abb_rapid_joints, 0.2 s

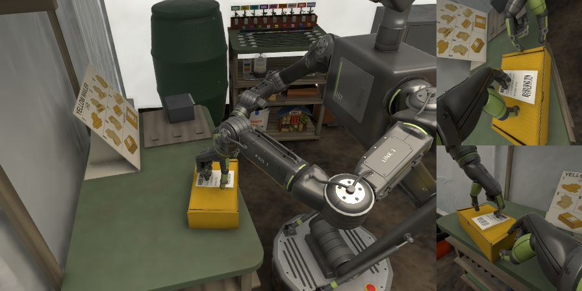R joints 22 47 -41 122 38 -37 51, 453 -79 854, 15 61 -78, 92 20 33, 25, tips 15 19 124, 15 75 125, 6 44 74, -10 40 66, -22 39 59. L joints 72 29 -72 93 70 -70 -8, 520 50 871, 8 19 -98, -41 90 14, 56, tips 15 -14 124, 23 -92 125, 6 -79 125, -10 -40 67, -22 -39 59. Torso joints 361. Base. Camera 639 728 1504, -15 -79 -59, -98 22 -3
T_ROB_R: MoveAbsJ [22.5,47.5,-40.7,121.6,37.7,-37.4,50.9], vmax, fine, tool0;
T_ROB_R: g_MoveTo 24.9;
T_ROB_R: Set_thumb [15.3,19.2,124.3];
T_ROB_R: Set_index [15.2,74.6,125.1];
T_ROB_R: Set_middle [6.4,43.6,73.9];
T_ROB_R: Set_ring [-9.8,39.9,66.0];
T_ROB_R: Set_little [-21.6,39.3,59.4];
T_ROB_L: MoveAbsJ [72.2,28.8,-72.3,92.7,70.0,-69.7,-8.2], vmax, fine, tool0;
T_ROB_L: g_MoveTo 56.2;
T_ROB_L: Set_thumb [14.9,-14.4,124.1];
T_ROB_L: Set_index [23.3,-92.5,124.8];
T_ROB_L: Set_middle [6.2,-78.8,124.9];
T_ROB_L: Set_ring [-10.0,-40.2,66.5];
T_ROB_L: Set_little [-21.7,-39.5,59.1];
Set_torso [360.8];
Set_base [0.0,0.0,0.0];

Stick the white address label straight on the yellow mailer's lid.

T_ROB_R: MoveAbsJ [22.8,46.9,-41.6,120.5,38.0,-38.8,50.7], vmax, fine, tool0;
T_ROB_R: g_MoveTo 24.3;
T_ROB_R: Set_thumb [15.4,19.2,124.4];
T_ROB_R: Set_index [13.4,73.4,125.3];
T_ROB_R: Set_little [-21.4,39.4,59.4];
T_ROB_L: MoveAbsJ [71.9,29.1,-73.0,93.6,70.0,-70.8,-7.9], vmax, fine, tool0;
T_ROB_L: g_MoveTo 51.2;
T_ROB_L: Set_thumb [14.8,-14.9,124.4];
T_ROB_L: Set_index [26.3,-81.5,125.8];
T_ROB_L: Set_middle [6.2,-78.9,124.9];
T_ROB_L: Set_ring [-9.9,-40.1,65.9];
T_ROB_L: Set_little [-21.5,-39.5,59.1];
Set_base [-0.1,-0.1,0.0];
